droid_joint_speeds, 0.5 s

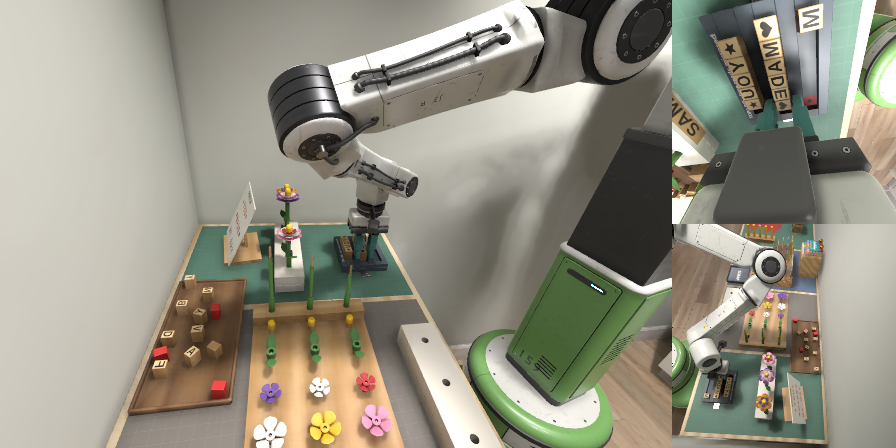R joints 10 75 140 128 136 65 126, 447 -285 41, 0 0 -100, -98 20 0, 25. Torso joints 571. Base. Camera 798 305 508, -35 -79 -49, -93 36 8

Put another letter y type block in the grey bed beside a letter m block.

[-0.01, 0.09, -0.06, 0.12, -0.07, 0.04, -0.02, 0.73, 0.000, 0.000, 0.000, 0.000]
